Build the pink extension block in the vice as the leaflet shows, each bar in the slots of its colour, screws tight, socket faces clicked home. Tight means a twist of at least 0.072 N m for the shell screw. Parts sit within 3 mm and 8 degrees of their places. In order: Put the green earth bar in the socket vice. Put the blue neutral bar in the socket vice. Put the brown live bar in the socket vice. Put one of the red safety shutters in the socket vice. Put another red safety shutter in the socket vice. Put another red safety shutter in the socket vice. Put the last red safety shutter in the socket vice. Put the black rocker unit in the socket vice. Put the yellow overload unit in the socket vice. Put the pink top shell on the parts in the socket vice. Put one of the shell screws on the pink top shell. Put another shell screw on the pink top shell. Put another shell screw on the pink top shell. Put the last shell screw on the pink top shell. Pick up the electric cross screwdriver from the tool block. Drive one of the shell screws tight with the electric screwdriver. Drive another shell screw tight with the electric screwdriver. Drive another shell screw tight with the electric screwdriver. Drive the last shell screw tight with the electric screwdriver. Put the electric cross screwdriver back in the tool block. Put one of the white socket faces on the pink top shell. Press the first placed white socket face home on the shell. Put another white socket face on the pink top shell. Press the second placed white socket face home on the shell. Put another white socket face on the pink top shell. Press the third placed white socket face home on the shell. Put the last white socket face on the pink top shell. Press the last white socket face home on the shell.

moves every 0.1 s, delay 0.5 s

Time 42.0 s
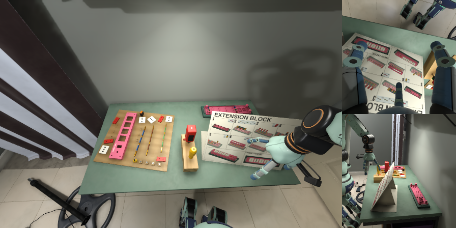C553 R592622282499600499404500529142t500418647i571541647m429541647e555508222

hold
R500497500
R500491500e500491500
R500482501e501482501
R501476502e500477500
R501474502500500500500e499477498
R500475501e499477498
R500479500e501477501
R500481501500500500500e502477502
R501481501e502477502
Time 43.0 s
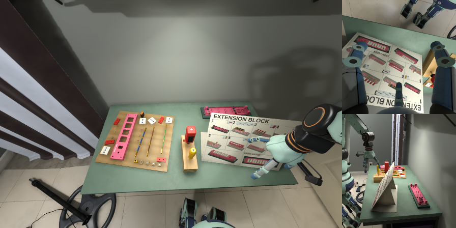C553 R592621283500600500404500529142t500418647i571541647m429541647e555509222

R500484500e503477503
R499492498e504480506
R499498497499500500500
hold
hold
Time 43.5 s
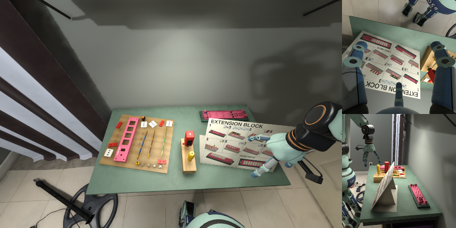C553 R592620284500600500404500529142t500418647i571541647m429541647e555509223

hold
hold
R501500503 B501501503
B503503514
B506507530
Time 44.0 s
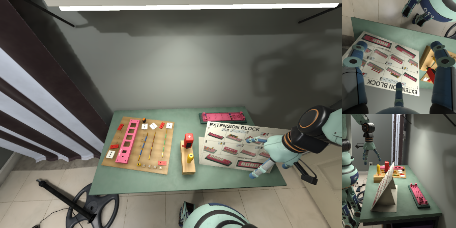C553 R592624283500600499404500529142t500418647i571541647m429541647e557507225

B510512547
B512515559
B513516566
B513516564
B512514558
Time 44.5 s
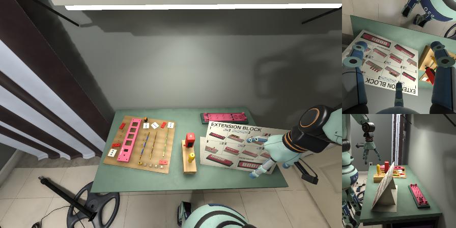C553 R592623284500600499404500529142t500418647i571541647m429541647e557507225

B509512547
B506508532
B503503514
hold
hold
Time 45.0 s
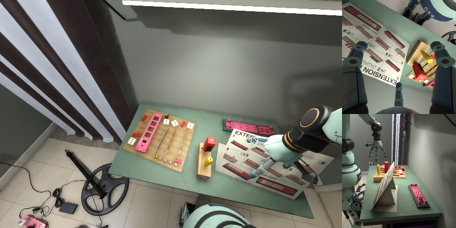C553 R592623284500600499404500529142t500418647i571541647m429541647e557507224

hold
hold
R494500505
R488500511500501500500
R478501522500502500500
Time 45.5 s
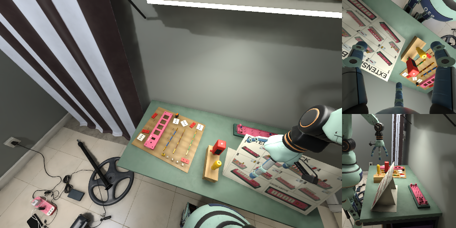C553 R592623284500600499404500529142t500418647i571541647m429541647e556507225

R468501531500503500500
R460503538500503501500
R456505541501504501500t500505500i495497500m505497500
R455507543501504501500t500512500i490494500m510494500
R454510543501504501500i490494500m510494500
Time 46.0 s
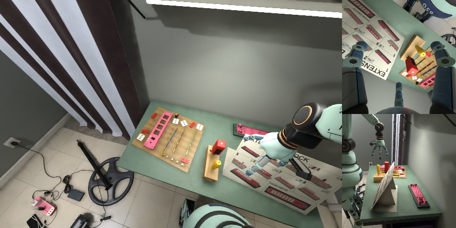C553 R588623287500600499404500530142t500418647i571541647m429541647e557507226

R456514541501504501500t500510499i491495499m509495499
R457519540501504501500t500506500i491495500m509495500
R459526538501503501500t500505500i490495500m510495500
R462533536501503501500t500505500i490494500m510494500
R469543530501503501500t500507500i490494500m510494500
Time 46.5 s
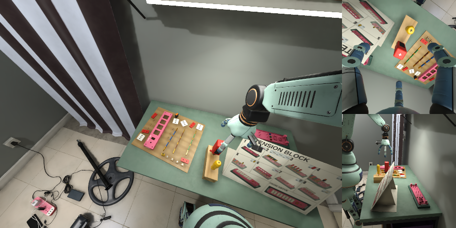C553 R566626308501600499407501536131t500426647i564537647m436537647e559509238

R476551523t500508500i490494500m510494500
R483557517502501501500t500508500i490494500m510494500
R489558511502502501500t500508500i490494500m510494500
R493555507t500508500i490494500m510494500
R496552504t500509500i489494500m511494500
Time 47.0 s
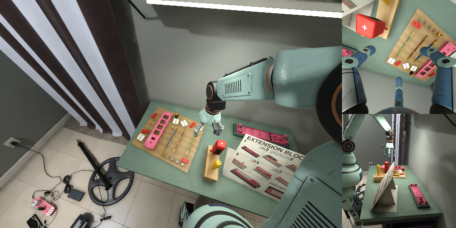C553 R545639328501600499409502542103t500437647i550529647m450529647e554517262

R498543502t500510500i489494500m511494500
R500533501t500512500i489494500m511494500
R500522500t500512500i489494500m511494500
R500513499t500512500i495497500m505497500
R500507499t500512500i495497500m505497500
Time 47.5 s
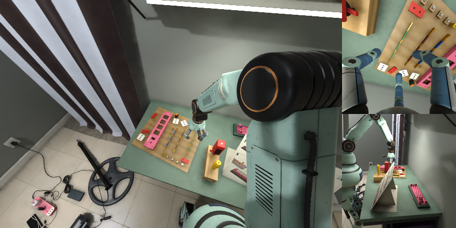C553 R537669335501600499410501544072t500449647i535520647m465520647e548533285

Rt500512500i497498500m503498500
Rt500503499i494497498m506497498
Rt500512495i481489491m519489491
Rt500504499i496497498m504497498
Rt500513496i488493494m512493494
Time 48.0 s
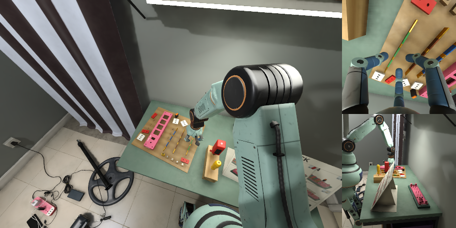C553 R537683335500600500410500544040t500466647i522513647m478513647e546544294

Rt500498503i509505505m491505505
Rt500498502
Rt500495503
Ri505503501m495503501
hold
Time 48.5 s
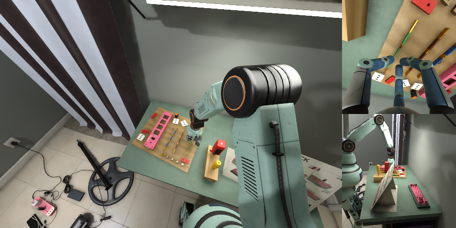C553 R537683335500600500410500544013t500480644i510506643m490506643e546544294

hold
hold
hold
hold
hold
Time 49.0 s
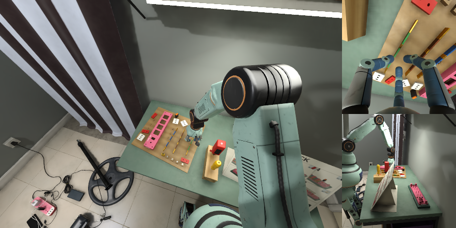C553 R537683335500600500410500544026t500479647i518510646m482510646e546544294

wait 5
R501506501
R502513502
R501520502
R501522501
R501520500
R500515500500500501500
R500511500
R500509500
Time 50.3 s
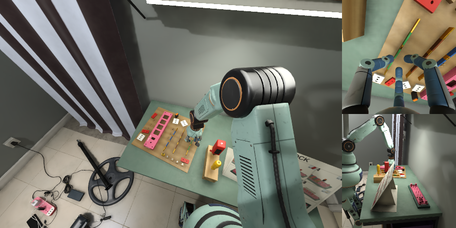C553 R538687336500600500410500544027t500478647i519511646m481511646e546546296

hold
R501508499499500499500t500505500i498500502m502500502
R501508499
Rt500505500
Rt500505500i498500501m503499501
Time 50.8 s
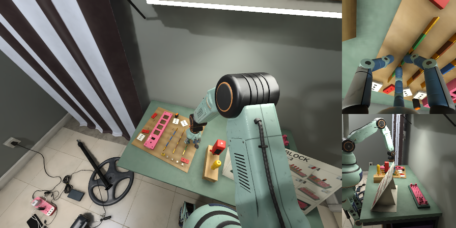C553 R538694337499600500410499544026t500478647i518510645m482510645e546553300

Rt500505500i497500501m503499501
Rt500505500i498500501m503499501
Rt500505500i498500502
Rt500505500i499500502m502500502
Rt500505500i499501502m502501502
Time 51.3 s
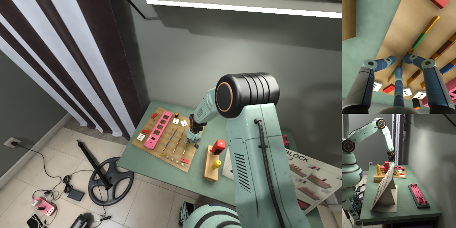C553 R538694337499600501410499544020t500484647i517509645m483509646e546553300

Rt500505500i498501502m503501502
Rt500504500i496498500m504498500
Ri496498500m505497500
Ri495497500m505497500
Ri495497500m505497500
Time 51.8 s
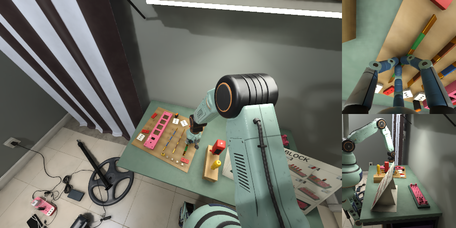C553 R538696336499600500410500544009t500491647i513506646m487506646e546553300

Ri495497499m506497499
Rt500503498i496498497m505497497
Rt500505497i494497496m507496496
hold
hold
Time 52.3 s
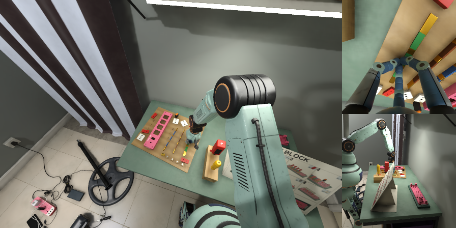C553 R538696336500600500410500544001t500495647i509505647m491505648e545554301

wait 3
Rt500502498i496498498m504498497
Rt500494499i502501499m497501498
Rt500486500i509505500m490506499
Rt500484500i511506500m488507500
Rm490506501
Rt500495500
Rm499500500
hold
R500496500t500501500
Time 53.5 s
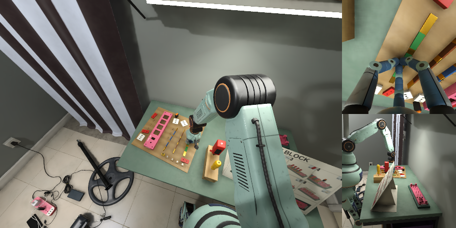C553 R538696336500600500410500544005t500489646i509505646m491505646e545554301

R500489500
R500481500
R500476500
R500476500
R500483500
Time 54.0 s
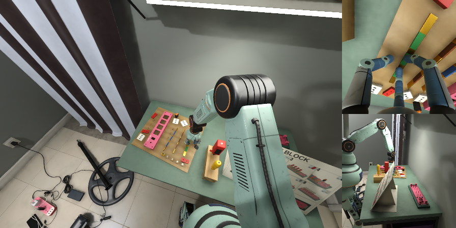C553 R538696336500600500410500544027t500478647i519511647m481511647e545554301

R500491499
R500496500
hold
hold
hold
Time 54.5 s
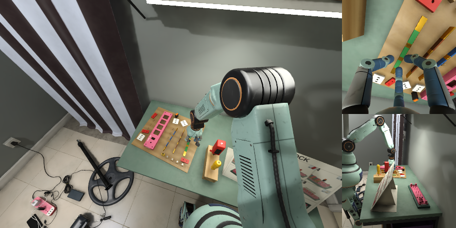C553 R538685336500600500410500544026t500479647i519511647m482511647e546546296

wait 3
Rt500497501i502502501m497502501
Rt500482505i515509505m485509505
Rt500461505i534520505m466520505
Rt500450501i545526500m455526500
Rt500456495i539522495m461523495
Rt500475494
Rt500489496i511506496
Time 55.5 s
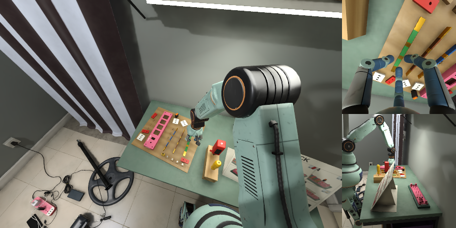C553 R538684336500600500410500544027t500478647i519511647m481511647e546545295

hold
hold
hold
hold
R499501500500507500500
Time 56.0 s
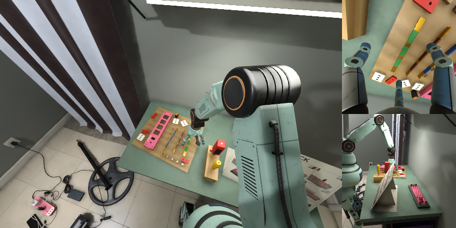C553 R538684336500600500410500544139t500421648i567539648m433539648e546545295

R499501500500516500500
R499501500500526500500
R499501499500534500500
R499501499500539500500
R499501500500540500500
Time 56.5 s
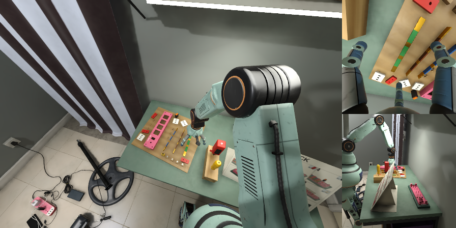C553 R538684336500600500410500544142t500418646i571541647m430541647e546545295

R498501500500539501500
R498502499500539501500
R499502499500539500500
R499502500500539500500
R498502500500539500500
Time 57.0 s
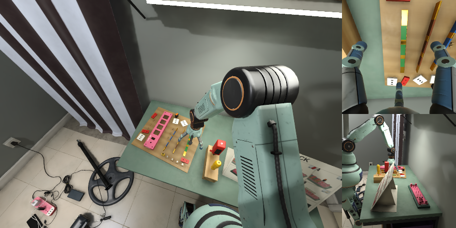C553 R537684336500600500444500583142t500418646i571541647m430541647e546545295

R498502500500539500500
R499502500500539500500
R499502499500539501500
R499502499500540501500
R499502500500539500500
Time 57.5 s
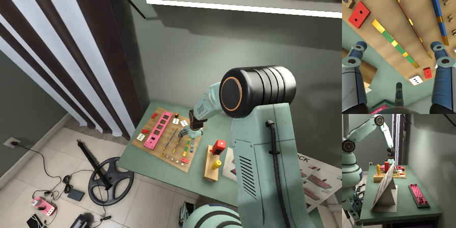C553 R536685336500600500515500599142t500418646i571541647m430541647e545546295

R498503500500539500500
R498504499500539500500t500506500i495497500m505497500
R499505499500539500500t500513500i490494500m510494500
R499505500500538500500t500513500i490494500m510494500
R499507500500535500500t500510500i491495500m509494500
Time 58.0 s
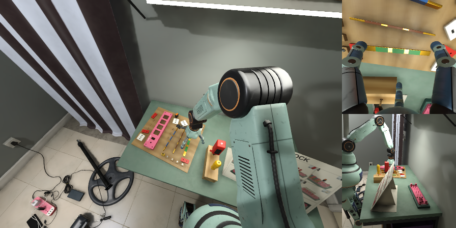C553 R536686335500600499577501563142t500418646i571541647m430541647e545546296

R498508499500530500500t500506500i491495500m509494500
R499508500501519500500t500505500i490495500m509494500
R500507500501509500500t500504500i491495500m509495500
R500505499500503500500t500506500i491495500m510495500
Rt500507500i491494500m510495500
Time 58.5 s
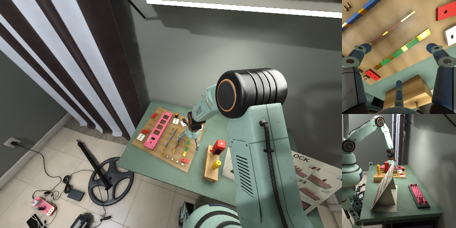C553 R535688335500600500600500495126t500429647i562535647m438536647e544548297

Rt500508500i490494500m510494500
R500500500500500500500t500509500i490494498m510494497
Rt500509500i490494493m510494492
Rt500508500i490494489m510494489
Rt500509498i490494488m510494489
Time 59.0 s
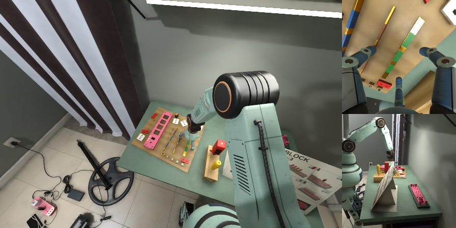C553 R535692335500600500593500463101t500438647i549528647m451528647e544551298

Rt500512492i490495491m510494492
Rt500512490i491495496m509495496
Rt500512489i497499499m502499499
Rt500511493i496498500m503498500
Rt500508496
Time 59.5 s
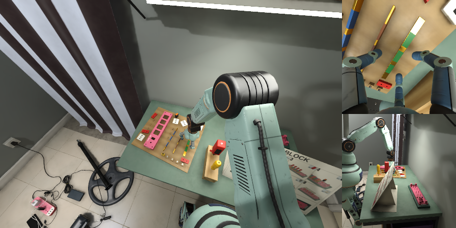C553 R535692335500600500593500463067t500451647i533519641m467519640e543551299

Rt500506498
Rt500496503i498499499m502499499
Rt500496501i495497497m505497497
Rt500503499i500499500m501500500
Ri501500501m499501501
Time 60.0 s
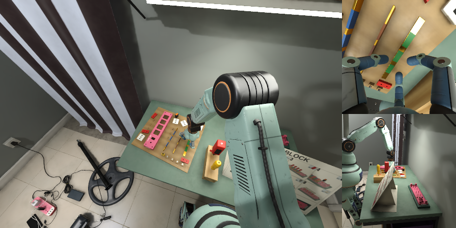C553 R535692335500600500593500463040t500469634i523514633m477513633e544551299

hold
hold
hold
hold
hold
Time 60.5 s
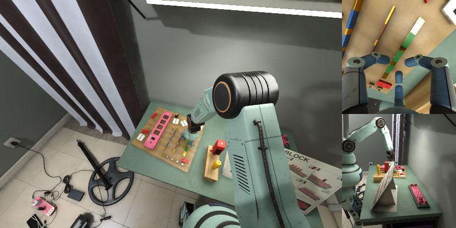C553 R535692335500600500593500463032t500471634i519511631m481511631e544551299

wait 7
R500504500
R501509500
R501513500
R501514500
R501512499
R500508499
R500506500
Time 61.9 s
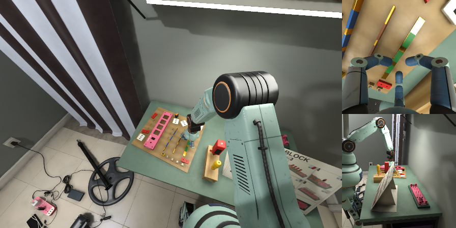C553 R535693335500600500593500463032t500476632i521512633m479512633e543551299

R500505501
hold
R500501500
hold
hold
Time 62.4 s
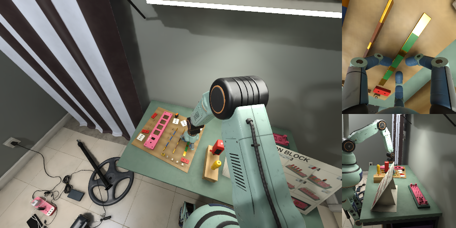C553 R535699335500600500593500463032t500476632i521512633m479512633e543556302

hold
R500501500
hold
R500501500
R500501500
R500502500
Rt500504500i495498500m505497500
hold
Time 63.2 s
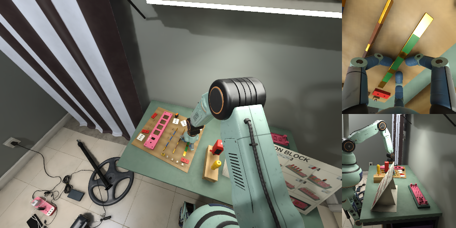C553 R535701335500600500593500463032t500476632i521512633m479512633e543557302

Rt500504500i495497500
Rt500503500i495497500m504497500
Rt500503500i496497500m504497500
Rt500501500i495497500m504497500
Rt500498500i495497500m505497500
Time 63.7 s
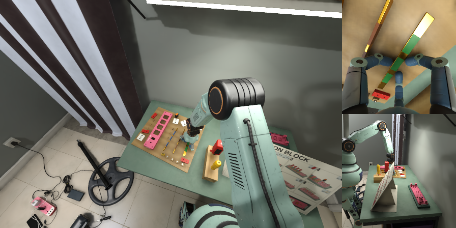C553 R535701335500600500593500463031t500477632i520512633m480512633e543558303

Ri495497499m505497499
Ri495496499m505497499
Ri495496499m505497499
R500501500m505497500
Ri495497499m505497499
